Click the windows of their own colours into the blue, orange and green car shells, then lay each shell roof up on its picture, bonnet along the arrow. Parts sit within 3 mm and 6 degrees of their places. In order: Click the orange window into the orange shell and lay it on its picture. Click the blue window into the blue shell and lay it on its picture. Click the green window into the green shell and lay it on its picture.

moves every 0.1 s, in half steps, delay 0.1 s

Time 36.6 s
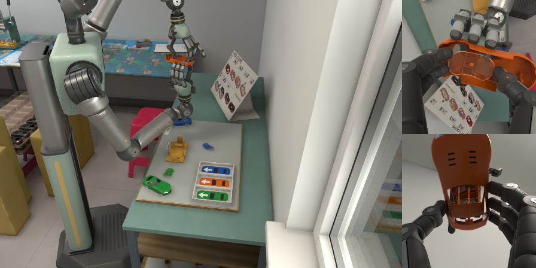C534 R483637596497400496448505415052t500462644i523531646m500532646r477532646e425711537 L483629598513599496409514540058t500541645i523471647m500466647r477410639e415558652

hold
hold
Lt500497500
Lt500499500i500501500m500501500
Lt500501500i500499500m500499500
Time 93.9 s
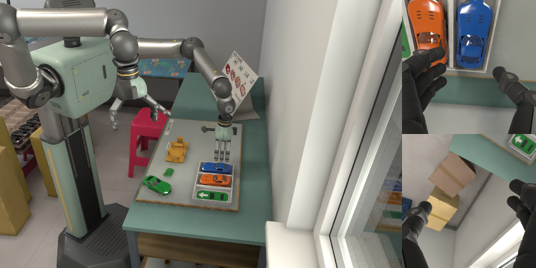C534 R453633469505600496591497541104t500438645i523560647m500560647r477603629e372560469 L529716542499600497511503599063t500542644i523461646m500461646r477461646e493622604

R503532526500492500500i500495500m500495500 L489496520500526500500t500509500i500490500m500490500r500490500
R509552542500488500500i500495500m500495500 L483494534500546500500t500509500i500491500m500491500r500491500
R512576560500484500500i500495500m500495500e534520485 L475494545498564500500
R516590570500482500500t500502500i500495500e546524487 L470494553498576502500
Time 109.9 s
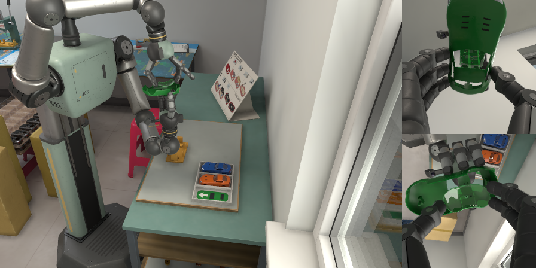C534 R472625524515599496597486518057t500460645i523531647m500534647r477593637e392556493 L474637527499400504528496404052t500537644i523469646m500467646r477468646e436710598

R496518504
R496510502
R496504502
hold
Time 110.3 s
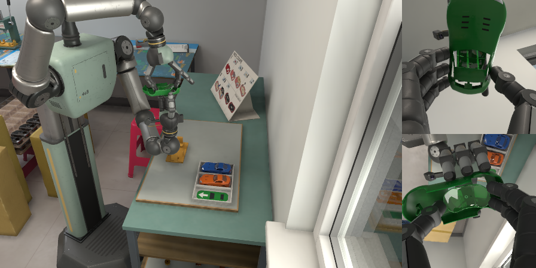C534 R471629525515599496597486518057t500460645i523531647m500534647r477593637e393558490 L474637527499400504528496404052t500537644i523468646m500467646r477468646e436710598

hold
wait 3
R500500500
hold
hold
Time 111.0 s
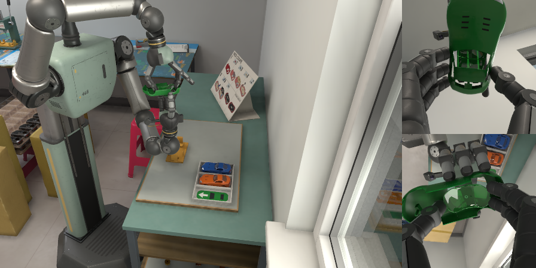C534 R472630524515599496597486518057t500460645i523531647m500534647r477593637e393558490 L474637527499400504528496404052t500537644i523468646m500467646r477468646e436710597

hold
Rt500502500i500499500m500498500
Rt500501500i500499500m500499500
Rt500499500i500501500m500501500
hold
Rt500499500i500502500m500502500
Rt500498500i500502500
Rt500498500i500503500m500502500
Ri500503500
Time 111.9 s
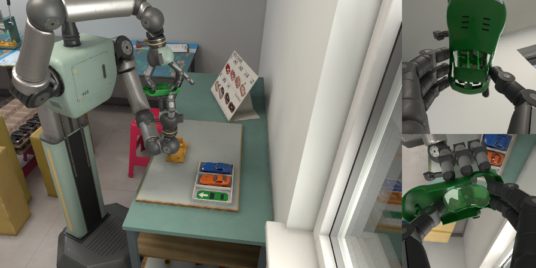C534 R472630524515599496597486518060t500458645i523532647m500536647r477593637e393558490 L474637527499400504528496404052t500537644i523468646m500467646r477468646e436710597

Ri500503500
R498498502i500504500
hold
hold
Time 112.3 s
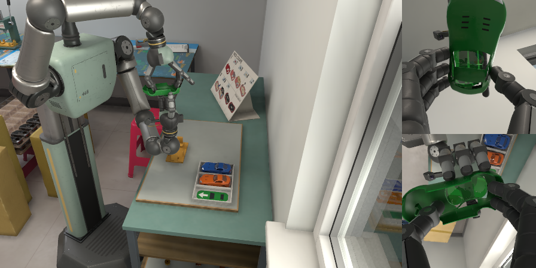C534 R472630524515599496597486518063t500457645i523533646m500537647r477593637e393558490 L474637527499400504528495404052t500537644i523468646m500467646r477468646e436710597

R496492502t500499500i500505500m500502500
R492482502t500496500i500512500m500507500r500504497
R488468500t500492500i500516500m500510500r500507495e482486513
R484460496500498498500t500490500i500513500m500512500r500507494
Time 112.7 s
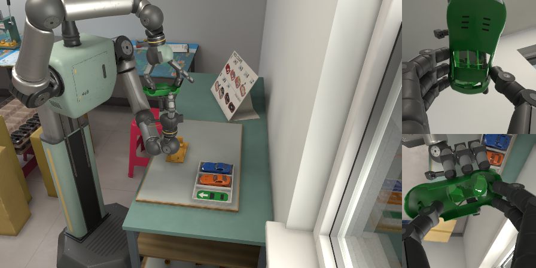C534 R471627524515599497597486518068t500455645i523541646m500541647r477595636e392557490 L474637527499400504528496404052t500537644i523468646m500467646r477468646e436710597

R478470493502496496500t500488500i500511500m500512500r500505496
R472484491504492494500t500488500i500509500m500512500r500504496
R466492485506490492500t500489500i500509500m500510500
R463494481508486492500t500494500r500504496
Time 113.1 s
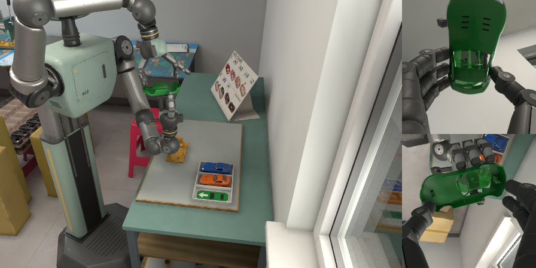C534 R466622523519598499596482522095t500442645i523555647m500555647r477599633e386555488 L474637527499400504528495404052t500537644i523468646m500467646r477468646e436710598

R462494483506486492500r500502498
R466496487506488492500
R476496493504492494500
R488498498502496498500r500502498
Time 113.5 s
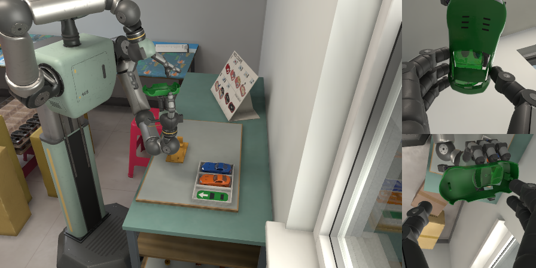C534 R459621519525597507592474530103t500439645i523560647m500559647r477597634e377557475 L474637527499400504528496404052t500537644i523468646m500467646r477468646e436710597

R496498502
hold
hold
Rr500505496
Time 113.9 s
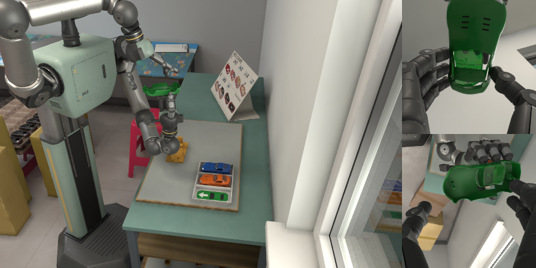C534 R459621519525597507592474531104t500438645i523560647m500559647r477595636e375558473 L474637527499400504528496404052t500537644i523468646m500467646r477468646e436710597

R498500502
R498504502
R498514504502500498500r500504496
R498532504504502494500r500503497
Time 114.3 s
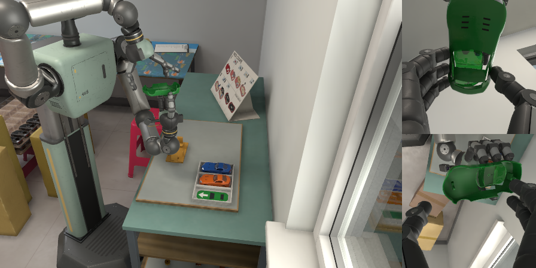C534 R458622519525596507591474531104t500438645i523560647m500559647r477600632e375558473 L474637527499400504528496404052t500537644i523468646m500467646r477468646e436710597

R498548504504502490500r500503497e501524466
R498560504504502490500e503526464
R498558506504500492500
R498546506504500494500
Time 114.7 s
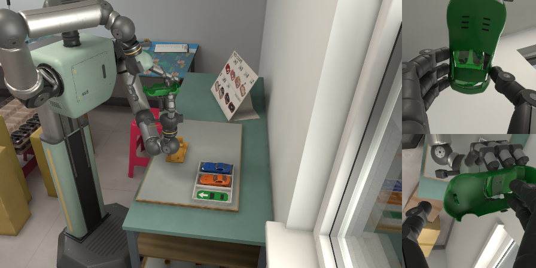C534 R459633519531594510590467529104t500438645i523560647m500560647r477599632e376563466 L474637527499400504528496404052t500537644i523468646m500467646r477468646e436710597

R498532504
R498518502
R500506502 L498498504
R500504500
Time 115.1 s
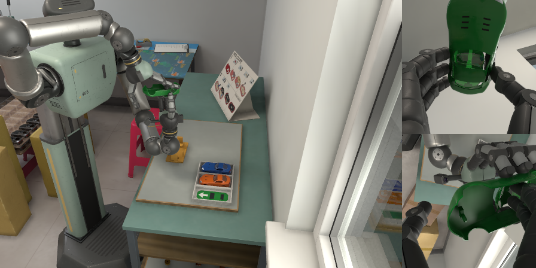C534 R459639519533594512589465528105t500438645i523560646m500560647r477599632e377567462 L474637527499400504528496404052t500537644i523469646m500467646r477468646e436710597

R502502498
R502502498m500499500
R502502498
hold
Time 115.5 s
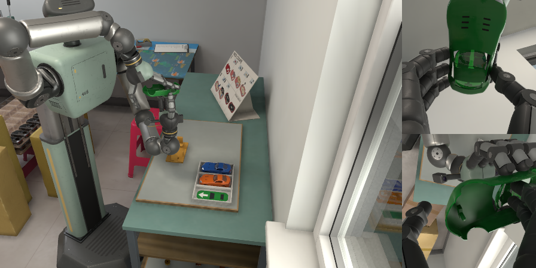C534 R459639519533594512589465528105t500438645i523561646m500561647r477599632e377567462 L474637527499400504528496404052t500537644i523469646m500467646r477468646e436710597

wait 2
R498502504
Rm500498500
hold
Ri500499500
R498500504
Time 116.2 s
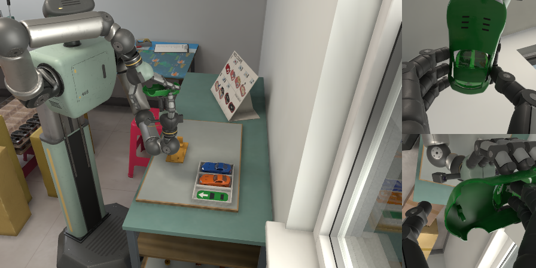C534 R459640519533594512589465528105t500438645i523561646m500561646r477599632e377567461 L474637527499400504528496404052t500537644i523469646m500467646r477468646e436710598

Ri500498501
R498494504m500497501
R498484502
R498472502
R498460504i500500499m500501500
R498454504498500504500e495478526
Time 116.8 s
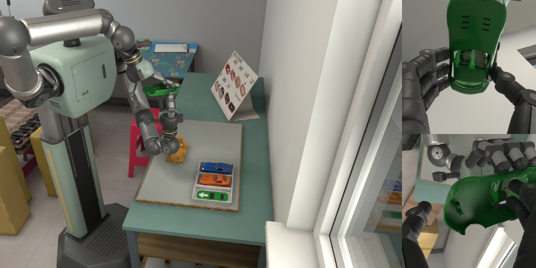C534 R459637519533594512589465528103t500438645i523559647m500558647r477599632e377566462 L474637527499400504528496404052t500537644i523469646m500467646r477468646e436710598

R498452504496502510500i500501500e499472538
R498448504496502514500i500501500e505470546
R500450504496500514500
R498464504496500508500
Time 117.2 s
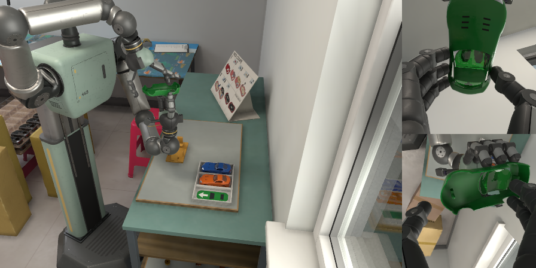C534 R459626519527596509592471528104t500438645i523560647m500560647r477599632e376561469 L474637527499400504528496404052t500537644i523469646m500467646r477468646e436710598

R498480502498502504500r500504496
hold
R498496502
hold
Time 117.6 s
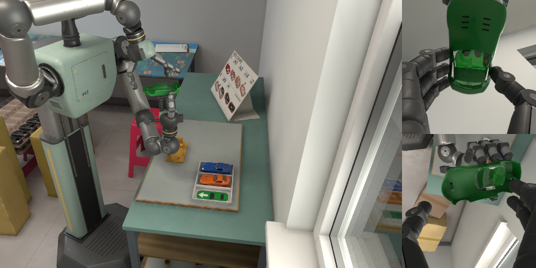C534 R459621519523597508593476528104t500438645i523560647m500560647r477599632e376558474 L474637527499400504528496404052t500537644i523469646m500467646r477468646e436710597

hold
hold
hold
R498504502
R498512500500500498500
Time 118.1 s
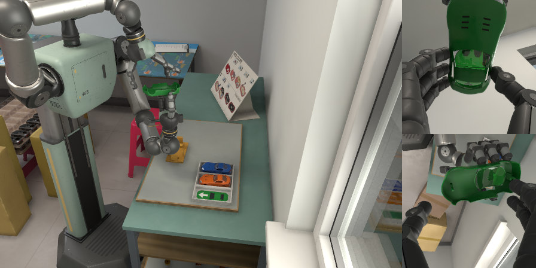C534 R459621519523597508593476528104t500438645i523560647m500560647r477599632e376558474 L474637527499400504528496404052t500537644i523469646m500467646r477468646e436710598

R498528500502498494500
R498546502502498490500
R498556502502500490500
R498556502504500490500e503526464
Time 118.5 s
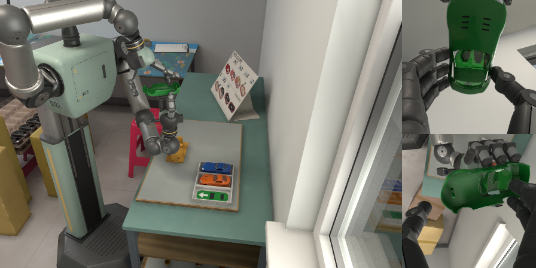C534 R459629519528596509591471528104t500438645i523560647m500560647r477599632e377561469 L474637527499400504528496404052t500537644i523469646m500467646r477468646e436710598

R498546502504500492500
R496536504502500494500
R498528504
R498522504
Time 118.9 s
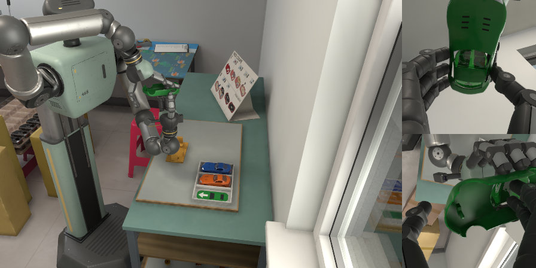C534 R459639519533594511590466527104t500438645i523560647m500560647r477599632e377566463 L474637527499400504528496404052t500537644i523469646m500467646r477468646e436710598

R498522502
R498526502
R498528502
R498528502m500496501
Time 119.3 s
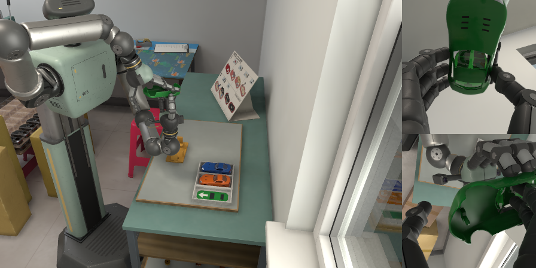C534 R459642519535593512589463527107t500438645i523563645m500563646r477599632e378568460 L474638527500400504529496404052t500537644i523468646m500467646r477467646e435710598

R498526502i500495502
R498522502i500494502m500493502
Ri500492503
Ri500491503m500491503
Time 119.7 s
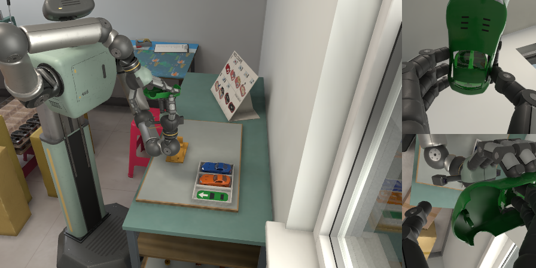C534 R459644519537592513588461527109t500438645i523565645m500565645r477599632e377570459 L474639527500400504529496404052t500537644i523468646m500467646r477467646e435710598

Ri500490503m500490503
Ri500489503m500489503
Ri500489503m500489503
R498514502i500488503m500488503
R498508502
R498494502t500501500i500488503m500488503
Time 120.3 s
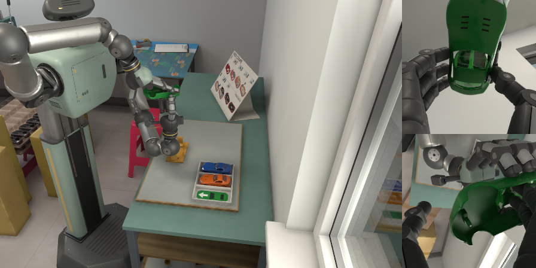C534 R459643519537592513588461526107t500438645i523562646m500562646r477599632e377570459 L474639527500400504529496404052t500537644i523468646m500467646r477467646e435710598

R498480502i500489502m500489502e507480528
R498468502
R498464502
R498470502i500500499m500498500
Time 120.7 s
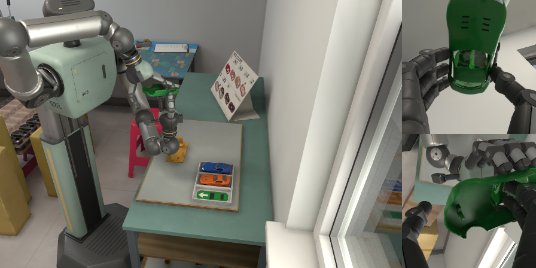C534 R459638519534593512589464527097t500439645i523553648m500553648r477599632e376567462 L474637527499400505528495404052t500537644i523468646m500467646r477467646e436710597

R500482502i500506499m500506499
R498492502i500508499m500508499
Ri500506499m500507499
hold
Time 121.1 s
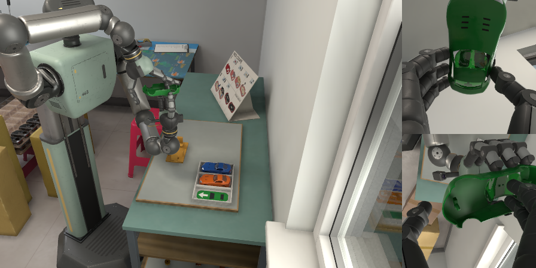C534 R459635519533594511590466527101t500438645i523558647m500558648r477599632e376565463 L474637527499400504528496404052t500537644i523468646m500467646r477467646e436710598

hold
hold
R500498504
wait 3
B501496500
B505486501
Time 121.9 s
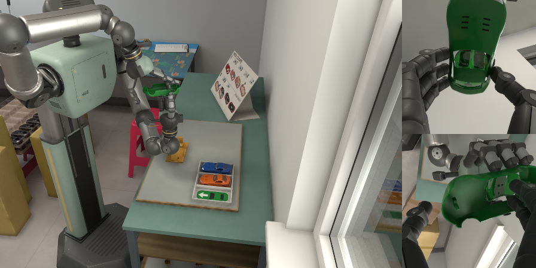C534 R459634519533594511590466527103t500439645i523560647m500560647r477599632e376565464 L474637527499400504528496404052t500537644i523468646m500467646r477467646e436710598

B511472503
B517459504
B520451504
B520449503
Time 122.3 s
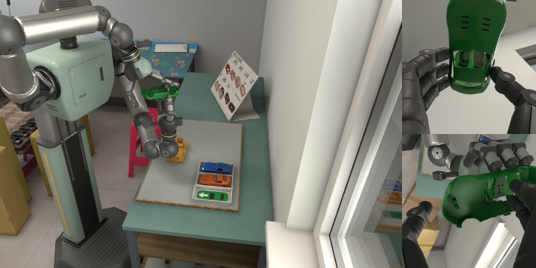C534 R459634510532594511590466528103t500439645i523560647m500560647r477599632e376565452 L473637518499400505529495404052t500537644i523468646m500467646r477467646e435710586

R496498502 B518452503
B516459504
B511471503
B505487501
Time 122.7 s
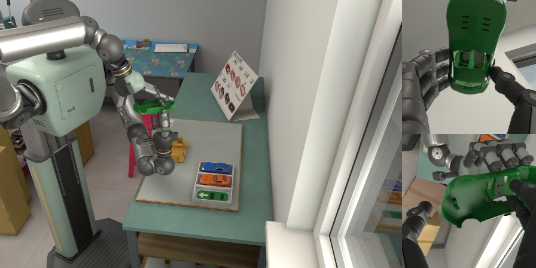C534 R456635485532594512589465529103t500439645i523560647m500560647r477599632e375565429 L471637493499400504530496405052t500537644i523468646m500467646r477467646e432710565

hold
hold
hold
hold
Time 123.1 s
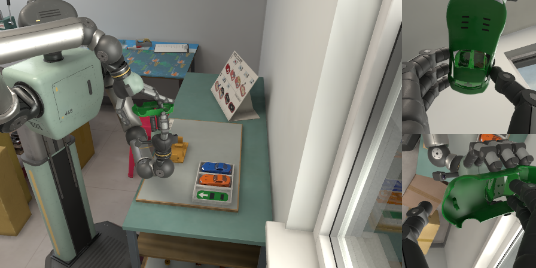C534 R457634484532594512589466529103t500439645i523560647m500560647r477599632e375565427 L471637492499400505530495405052t500537644i523468646m500467646r477467646e431710562

hold
hold
hold
hold
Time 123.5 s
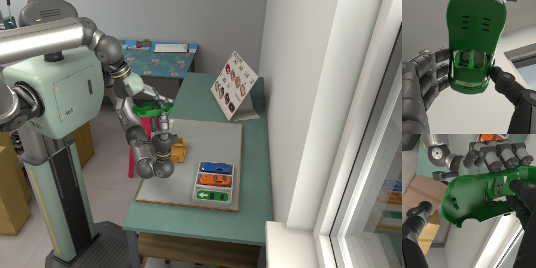C534 R456635483532594512589466529103t500439645i523560647m500560647r477599632e374565426 L471637491499400504530496405052t500537644i523468646m500467646r477467646e431710561

hold
R498494502
R496486498
R490464490500500502500
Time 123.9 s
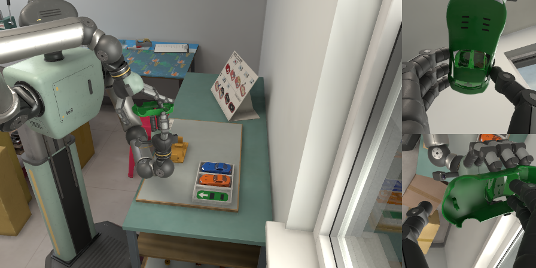C534 R456634483532594512589466529103t500439645i523560647m500560647r477599632e374565426 L471637491499400504530495405052t500537644i523468646m500467646r477467646e431710561

R483450476498500506500
R469466447496500510500 L498500500504500498500
R454494421494500516500e460500485 L502504494512502498500
R449522409493500518500e463508479 L509514480530506495500
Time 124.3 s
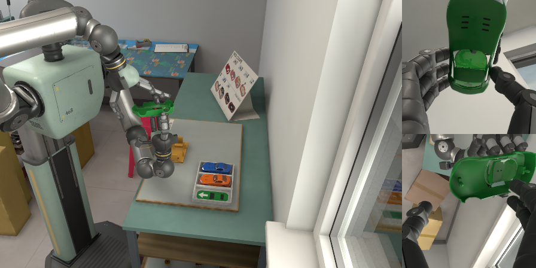C534 R453626476528595510591470530103t500439645i523560647m500560647r477599632e369564426 L471637491499400503530497405052t500537644i523468646m500467646r477467646e432710562

R449540407493500518500e469516473 L513524466548510491500
R451550409491500518500e475518473 L521538459568512490500
R450550413491500518500e479518475 L525548455580514490500
R448548413491500518500e481518477 L529560455586514490500
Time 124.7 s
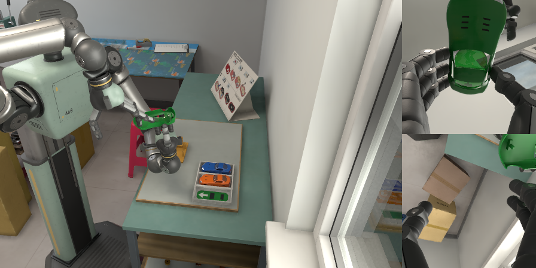C534 R441634455516599506594483531103t500439645i523560647m500560647r477599632e361567420 L474642483493405469525528407052t500537644i523468646m500467646r477467646e449705581

R450546417492500516500e487518482 L527566457588512492500
R456540425494500514500e492516484 L529574461590510493500
R468530443496500512500e498510490 L529578469590510495500
R479518465496500508500 L533582477590506497500
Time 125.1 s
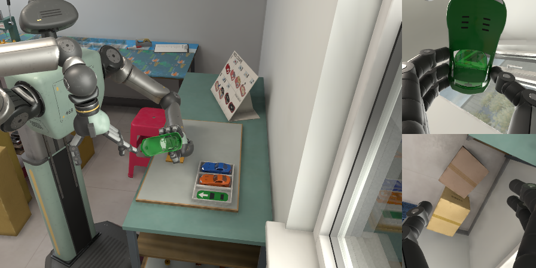C534 R431645437504600502595496532103t500439645i523560647m500560647r477599632e356571415 L480658472483444419520578441052t500537644i523468646m500467646r477467646e468684605

R488508486 L536586487592504497500
R496500498 L538588497592502499500
L538584505590498499500
L542582511590494497500
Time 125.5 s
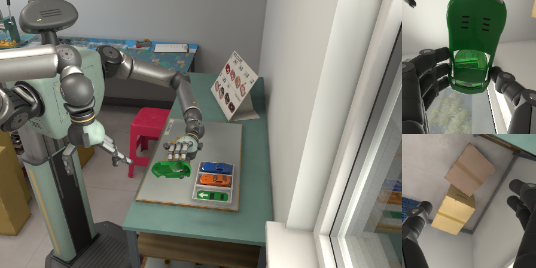C534 R428647432500600500595500532103t500439645i523560647m500560647r477599632e355572414 L488678468480506402520598502052t500537644i523468646m500467646r477467646e479662611

R496500500 L541580519590492497500
L543576527592490495500e539410401
L545572535590490493500e532408375
L545568541588488492500e518418354
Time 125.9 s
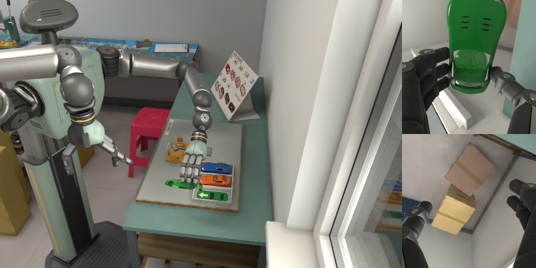C534 R428648432500600500595500532103t500439645i523560647m500560647r477599632e355572414 L498697472486566427520574564052t500537644i523468646m500467646r477467646e488643597

R498498502 L543566543586486490500e501434336
L535564539574486490500e484450343
L527560533558488492500e470458359
L517544524538492493500e473476401
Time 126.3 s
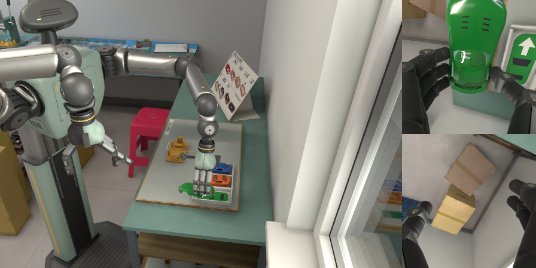C534 R428647431500600500595500532103t500439645i523560647m500560647r477599632e355572414 L509713482496597477514523596052t500537644i523468646m500467646r477467646e488628567

L508518512518498497500e483492448
L500508508506500498500
hold
L496500502500500500500
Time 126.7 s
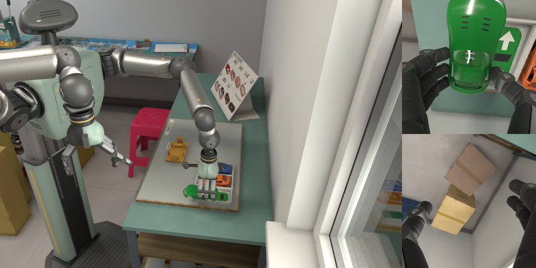C534 R428648431500600500595500532103t500439645i523560647m500560647r477599632e355572414 L512719485500600495511505599052t500537644i523468646m500467646r477467646e485625554

hold
hold
hold
L498500502
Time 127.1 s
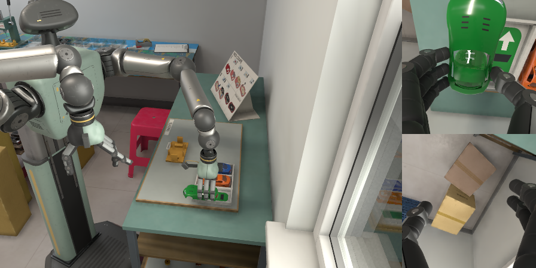C534 R428648431500600500595500532103t500439645i523560647m500560647r477599632e355572414 L511719485500600496511504599052t500537644i523468646m500467646r477467646e484625554

hold
hold
hold
L504500510
L511502520
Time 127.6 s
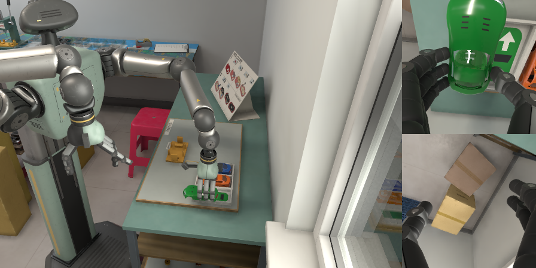C534 R428648431500600500595500532103t500439645i523560647m500560647r477599632e355572414 L511719485500600495511504599052t500537644i523468646m500467646r477467646e484625553

L527504539
L540508557
L544518563
L540530559500498498500
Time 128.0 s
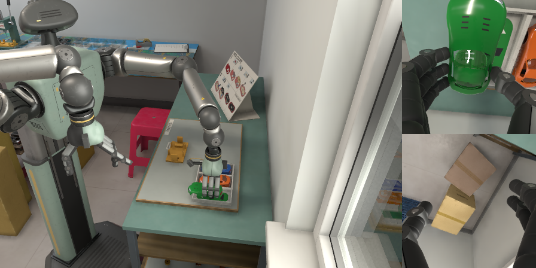C534 R428648431500600500595500532103t500439645i523560647m500560647r477599632e355572414 L517721492500600495511505599052t500537644i523468646m500467646r477467646e486626559

L527544541
L509550518
L500540506
L498524502
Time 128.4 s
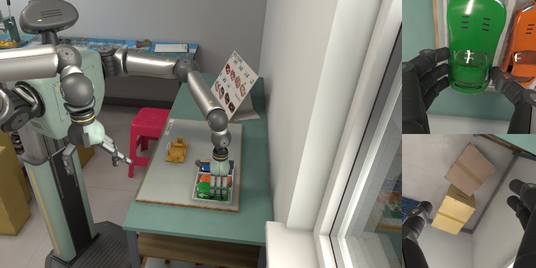C534 R428647432500600500595500532103t500439645i523560647m500560647r477599632e355572414 L524730501501600496510504599052t500537644i523468646m500467646r477467646e488631564

L498510502
hold
hold
hold
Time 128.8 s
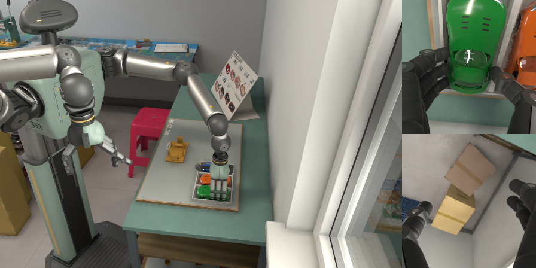C534 R428648431500600500595500532103t500439645i523560647m500560647r477599632e355572414 L524734501501600496510504599052t500537644i523468646m500467646r477467646e488633563

hold
hold
hold
L498496502
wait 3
